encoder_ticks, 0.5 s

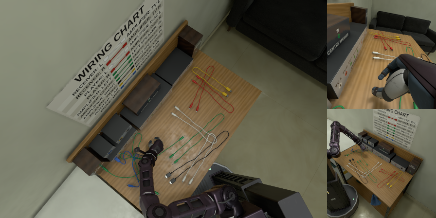R joints 119 6 129 114 -14 24 -26, 257 -521 119, 10 -49 -87, -98 -19 0, 10, tips 13 24 104, 13 55 105, 5 37 62, -8 34 56, -18 33 50. Torso joints 568. Base. Camera 242 -400 1240, -9 -23 -97, -92 39 0
3407,2120,3510,3344,1887,2316,1753,10,13,24,104,13,55,105,5,37,62,-8,34,56,-18,33,50,568,0,0,2048

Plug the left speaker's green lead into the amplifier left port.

3394,2163,3521,3300,1982,2474,1827,10,13,23,104,13,55,105,5,37,63,-8,34,56,-17,33,50,568,0,0,2048
